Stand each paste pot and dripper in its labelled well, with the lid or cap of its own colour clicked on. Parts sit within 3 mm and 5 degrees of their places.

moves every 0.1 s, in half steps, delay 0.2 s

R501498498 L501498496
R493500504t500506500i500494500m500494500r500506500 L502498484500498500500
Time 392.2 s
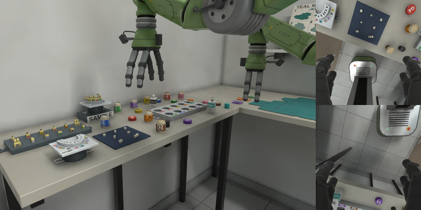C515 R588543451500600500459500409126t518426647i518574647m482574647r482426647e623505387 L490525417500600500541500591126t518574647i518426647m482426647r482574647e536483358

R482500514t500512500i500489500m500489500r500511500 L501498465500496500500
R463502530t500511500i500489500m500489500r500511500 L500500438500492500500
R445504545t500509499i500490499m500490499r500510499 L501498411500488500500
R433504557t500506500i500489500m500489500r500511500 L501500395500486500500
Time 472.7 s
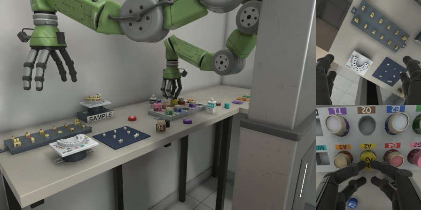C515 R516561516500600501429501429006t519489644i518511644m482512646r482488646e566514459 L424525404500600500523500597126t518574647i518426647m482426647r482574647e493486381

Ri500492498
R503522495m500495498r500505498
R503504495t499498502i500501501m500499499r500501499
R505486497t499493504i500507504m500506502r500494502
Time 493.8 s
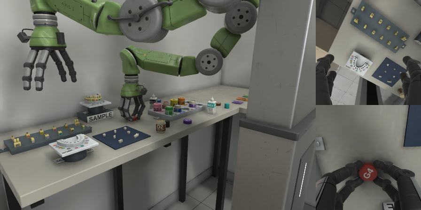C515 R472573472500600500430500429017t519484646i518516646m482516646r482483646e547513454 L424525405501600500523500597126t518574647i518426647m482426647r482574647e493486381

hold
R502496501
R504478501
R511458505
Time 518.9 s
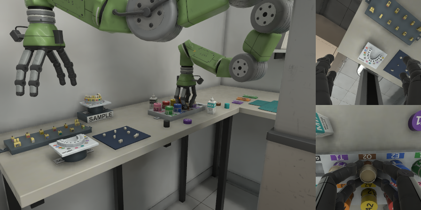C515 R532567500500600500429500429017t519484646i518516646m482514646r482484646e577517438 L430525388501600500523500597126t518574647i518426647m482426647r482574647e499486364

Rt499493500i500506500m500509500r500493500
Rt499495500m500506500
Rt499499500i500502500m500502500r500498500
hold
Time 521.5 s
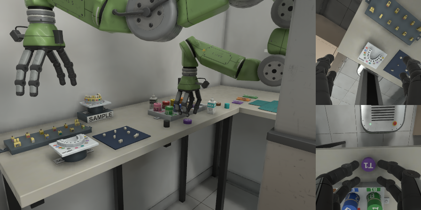C515 R530565465500600500429500429034t518475646i518525646m482525646r482475646e593517422 L430525388501600500523500597126t518574647i518426647m482426647r482574647e499486364

R502512499
R502526499
R502534499
R500534500t500501500i500498500m500498500r500503500
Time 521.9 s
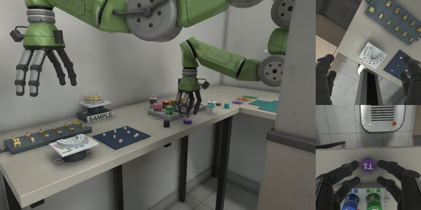C515 R531566464500600500429500429034t518475646i518525646m482525646r482475646e593517422 L430525388501600500523500597126t518574647i518426647m482426647r482574647e499486364

R500524500t500507500i500492500m500492500r500508500
R502510499t500511500i500489500m500489500r500511500
Rt500505501i500496500m500496500r500501500
R502500499t500503499i500494498m500494498r500507498
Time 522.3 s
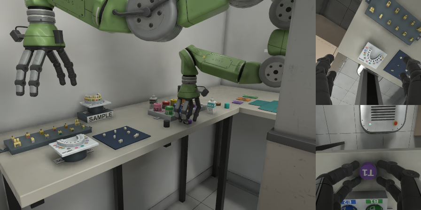C515 R530573465500600500429500429030t518477646i518523646m482522646r482478647e594518422 L430525388501600500523500597126t518574647i518426647m482426647r482574647e499486364

Rt500505498i500490496m500490496r500511496
Rt500507496i500488495m500488495r500514495
Rt500507497i500490496m500489496r500511496
Ri500491497m500491497
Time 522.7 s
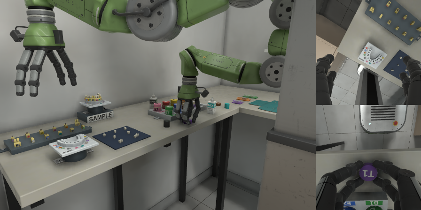C515 R531573464500600500429500429016t518484646i518516646m482516646r482484646e594518422 L430525388501600500523500597126t518574647i518426647m482426647r482574647e499486364

R502496501
R503480503
R504460509
R510446532
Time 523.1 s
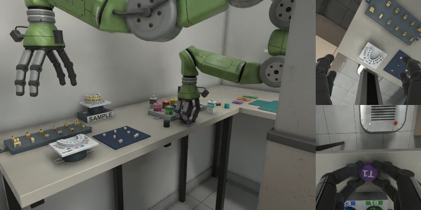C515 R531573465500600500429500429014t519485645i518515645m482515645r482485646e594518422 L430525388501600500523500597126t518574647i518426647m482426647r482574647e499486364

R517442560
R523456585
R525472600
R526482604
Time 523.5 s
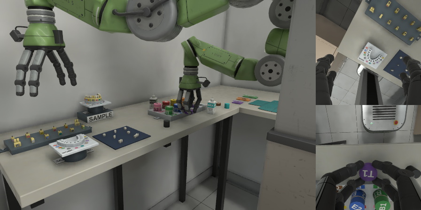C515 R533563472500600500429500429014t519485645i518515645m482515645r482485646e590517423 L430525387501600500523500597126t518574647i518426647m482426647r482574647e499486364

R526482604
R527482602
R526484596
R521498570
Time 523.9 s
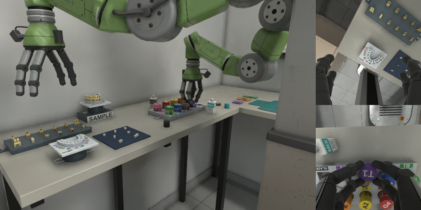C515 R538558494499600499429499429014t519485645i518515645m482515645r482485646e581516433 L430525388501600500523500597126t518574647i518426647m482426647r482574647e499486364

R512512540
R506512516
hold
hold
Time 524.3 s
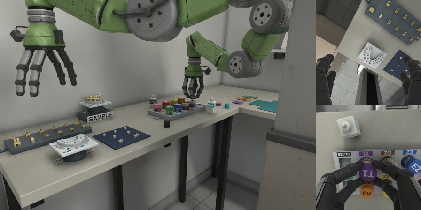C515 R542558509500600499429499429014t519485645i518515645m482514645r482485646e576515443 L430525388501600500523500597126t518574647i518426647m482426647r482574647e499486364

hold
hold
hold
R502506499
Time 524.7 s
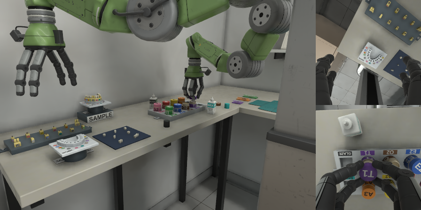C515 R542558510500600500429500429014t519485645i518515645m482515645r482485646e576515444 L430525387501600500523500597126t518574647i518426647m482426647r482574647e499486364

R502512499
R502518499
R501522498r501511496
R501516498
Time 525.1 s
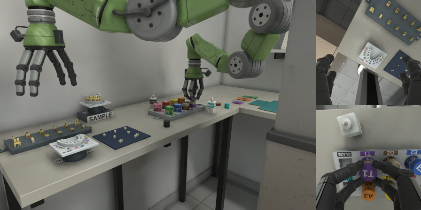C515 R542560510500600500429500429014t519485645i518515645m482515645r482485646e576515443 L430525388501600500523500597126t518574647i518426647m482426647r482574647e499486364

Rt500504499i500493498m500493498r500508497
R502500499t500501499i500498499m500498499r500503499
R502500499t500499500i500501500m500501500r500499500
Rt500499500i500501500m500501500r500499500
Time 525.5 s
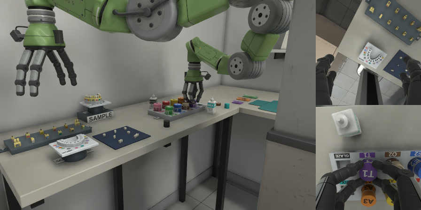C515 R542563510500600500429500429014t519485645i518515645m482515645r482485646e577516443 L430525388501600500523500597126t518574647i518426647m482426647r482574647e499486364

Rt500498500i500501500m500502500r500498500
Rt500498500i500502500m500502500r500498500
Rt500497500i500503500m500503500r500497500
hold
Rt500499500m500502500r500498500
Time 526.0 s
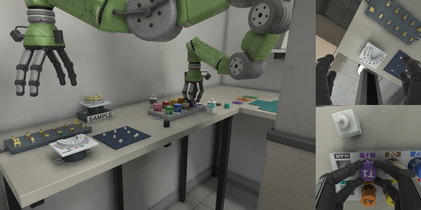C515 R542563510500600500429500429019t519482645i518517646m482517646r482482646e577516443 L430525388501600500523500597126t518574647i518426647m482426647r482574647e499486364

Rt500498500i500502500m500503500r500497500
Rt500498501i500503501m500503501
hold
Rt500498501m500502501r500498501
hold
Ri500501500
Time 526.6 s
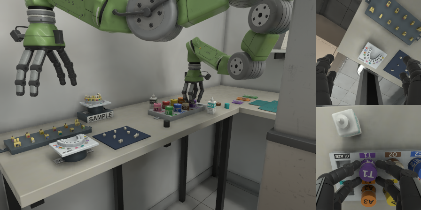C515 R542563510500600500429500429029t519478646i518522647m482522647r482477646e577516443 L430525388501600500523500597126t518574647i518426647m482426647r482574647e499486364

R501496498
R501478498
R500464500t500502500i500497500m500497500r500504500
R495474505t500504500i500495500m500495500r500506500
R491492510t500504500m500495500r500506500
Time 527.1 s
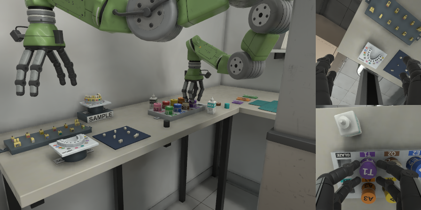C515 R542560510500600500429500429030t519477646i518523647m482523647r482477647e577515443 L430525388501600500523500597126t518574647i518426647m482426647r482574647e499486364

R488500513t500504500i500495500m500495500r500506500
R488504513t500504500i500495500m500495500
R494506507t500504500
R498506501t500503499i500495498m500495498r500506498
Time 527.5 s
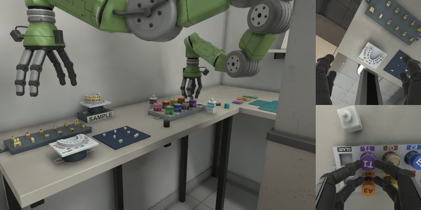C515 R540558512500600500429500429019t519482646i518517647m482517647r482484647e575514446 L430525388501600500523500597126t518574647i518426647m482426647r482574647e499486364

R501514498t500501500i500499500m500499500r500501500
R502520499t500502500i500497499m500496499r500504499
R503524497t500504499i500493498m500492498r500507497
R503530497t500507498i500488496m500487495r500512495
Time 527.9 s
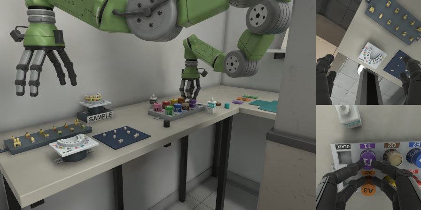C515 R539560513500600500429500429011t519486646i518513645m482513646r482487646e574514447 L430525387501600500523500597126t518574647i518426647m482426647r482574647e499486364

Ri500489497m500491496
R500528494i500495499r500505498
Rt499497503i500510504m500508503r500492503
Rt499495504i500511504
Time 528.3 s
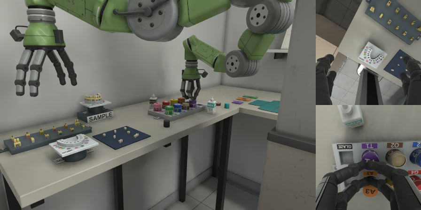C515 R540561514501600501429502429000t519491643i518504643m482506644r482494644e574514447 L431525387500600500523500597126t518574647i518426647m482426647r482574647e499486364

Rt499494505
Rt499493506i500512505
Rt499492506i500513505
R499502504500500500500t499491506i500513505
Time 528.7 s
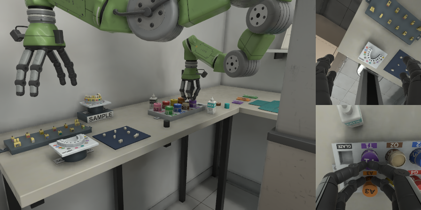C515 R539561514501600501429502429000t519491643i518506643m482513647r482487647e574514448 L430525387500600500523500597126t518574647i518426647m482426647r482574647e499486364

Rt499490506i500514505
Rt500490504i500511504 L499500504
Rt500495501i500509504
R505508497t500498500
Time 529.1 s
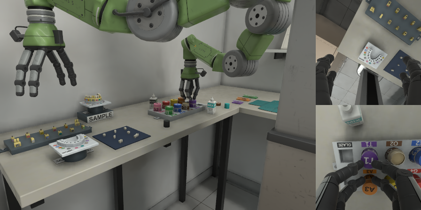C515 R539560515502600501430502429015t518483649i518514646m482514647r482486647e573514448 L430525387501600500523500597126t518574647i518426647m482426647r482574647e499486364

R505504497t500504498
R503494497t500506498
R506486500t500505498
R519492507
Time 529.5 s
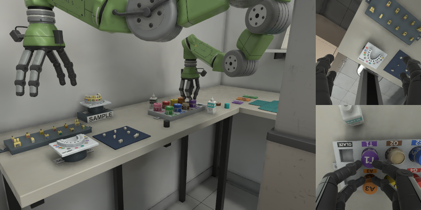C515 R539560515501600501430502429018t518482649i518516647m482514647r482486647e573514448 L430525387501600500523500597126t518574647i518426647m482426647r482574647e499486364

R539500518i500496499
R561508528i500493497
R577512539499500502500t500497499i500496497m500503500r500497500
R583514545t500491499i500505498m500509500r500491500
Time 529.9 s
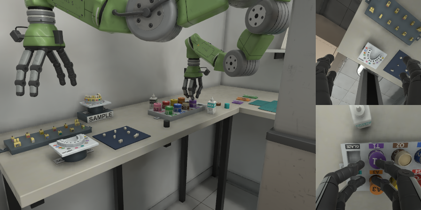C515 R544559518501600501430502429018t518486647i518520649m482514647r482486647e574514448 L430525388501600500523500597126t518574647i518426647m482426647r482574647e499486364

R585516547t500490500i500509500m500511500r500489500
R585516547500500500500r500492500
R583514545i500504500
R584512543
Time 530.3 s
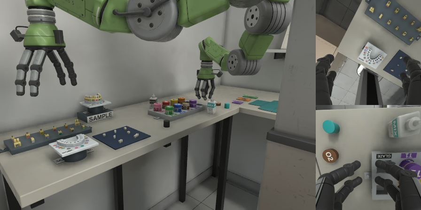C515 R562563528500600500430500429030t518477647i518523647m482522647r482478647e578513453 L430525388501600500523500597126t518574647i518426647m482426647r482574647e499486364

R575512538
R557510527
R537504518
R517502507500500500500
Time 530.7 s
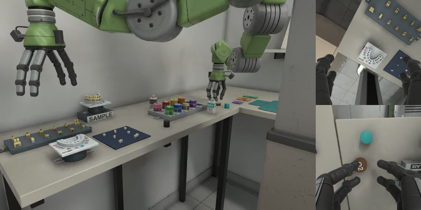C515 R579566537499600500430499429034t518475647i518525647m482525647r482475647e582512460 L430525388501600500523500597126t518574647i518426647m482426647r482574647e499486364

hold
hold
hold
R501498498
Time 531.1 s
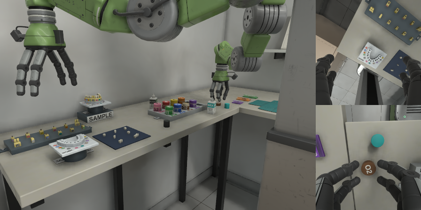C515 R582566538499600499430499429034t518475647i518525647m482525647r482475647e584511462 L430525388501600500523500597126t518574647i518426647m482426647r482574647e499486364

R500498500
R498502501
R495506503
R495514503
R496520499502500501500
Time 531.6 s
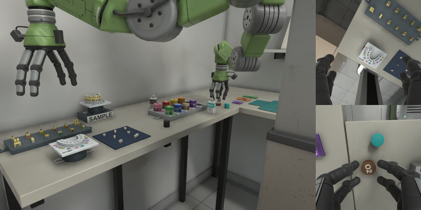C515 R582567539500600500430499429034t518475647i518525647m482525647r482475647e583511462 L430525388501600500523500597126t518574647i518426647m482426647r482574647e499486364

R499524498
R501524498t500505500i500496500m500495500r500504500
R501514498t500510500i500490500m500490500r500510500
R501506498t500502499i500497499m500497499r500503499
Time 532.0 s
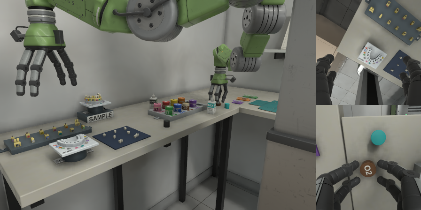C515 R581571539499600500430500429034t518475647i518525647m482525647r482475647e583511462 L430525388501600500523500597126t518574647i518426647m482426647r482574647e499486364

Rt500506498i500491497m500491497r500509497
Rt500504500i500497500m500496500r500503500
Rt500503501r500503501
Rt500499500m500499500r500500501
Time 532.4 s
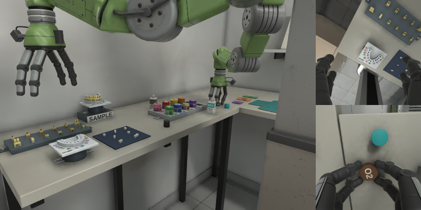C515 R581573539499600500430500429021t518482646i518518646m482518646r482482646e583511462 L430525388501600500523500597126t518574647i518426647m482426647r482574647e499486364

Rt500502498i500494497m500494497r500506497
Rt500507496i500489495m500489495r500511495
R501494498i500489495
R499478496i500491497
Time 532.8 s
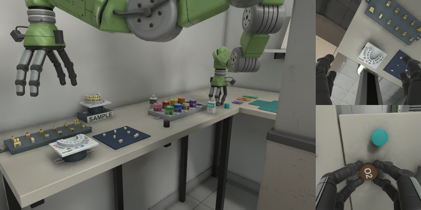C515 R581573539499600500430500429018t518483646i518517646m482516646r482484646e583511462 L430525388501600500523500597126t518574647i518426647m482426647r482574647e499486364

R492462490
R475448477
R454444461
R438460446
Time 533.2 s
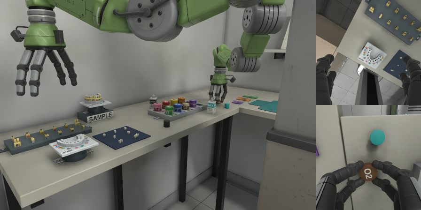C515 R581569539499600500429500429014t518485645i518515645m482514645r482485645e583511461 L430525388501600500523500597126t518574647i518426647m482426647r482574647e499486364

R428478437
R422486436
R424488436
R424488436
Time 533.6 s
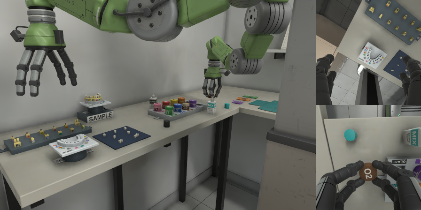C515 R568560529500600501430500429014t518485645i518515645m482514645r482485645e580513453 L430525388501600500523500597126t518574647i518426647m482426647r482574647e499486364

R424488436
R424488434
R426488437
R427488439
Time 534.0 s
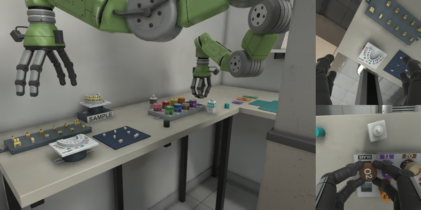C515 R551558515500600501430501429014t518485645i518515645m482514645r482485645e578514445 L430525388501600500523500597126t518574647i518426647m482426647r482574647e499486364

R436492446
R456506462
R477516479
R492512492
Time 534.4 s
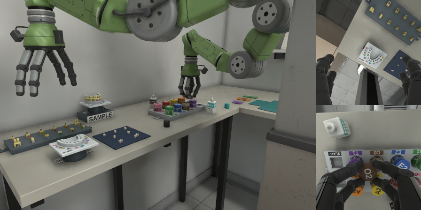C515 R535555502500600501430501429014t518485645i518515645m482514645r482485645e576515440 L430525388501600500523500597126t518574647i518426647m482426647r482574647e499486364

hold
hold
hold
hold
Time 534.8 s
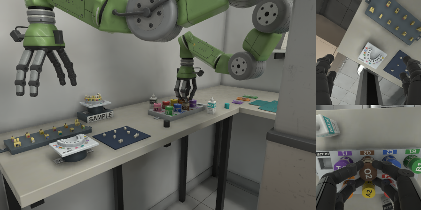C515 R532558500500600500430500429014t518485645i518515645m482514645r482485645e576515439 L430525388501600500523500597126t518574647i518426647m482426647r482574647e499486364

R504506501
R504514501
R502520499
R502522499
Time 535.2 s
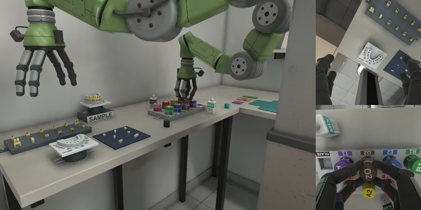C515 R532558500500600500430500429014t518485645i518515645m482514645r482485645e576516439 L430525388501600500523500597126t518574647i518426647m482426647r482574647e499486364

R502514499
R502506499t500504499i500493497m500494498r500507497
Rt500501499i500498499m500498499r500503499
Rt500499500i500501500m500501500r500499500
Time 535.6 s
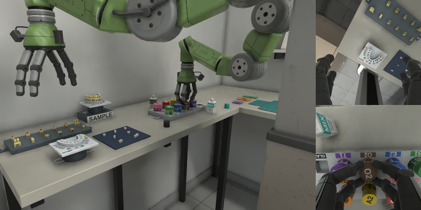C515 R532563500500600500430500429014t518485645i518515645m482514645r482485645e577516438 L430525388501600500523500597126t518574647i518426647m482426647r482574647e499486364

Rt500499500i500501500m500501500r500499500
Rt500498500i500501500m500502500r500498500
Rt500498500i500502500m500502500r500498500
Rt500497500i500503500m500503500r500497500
hold
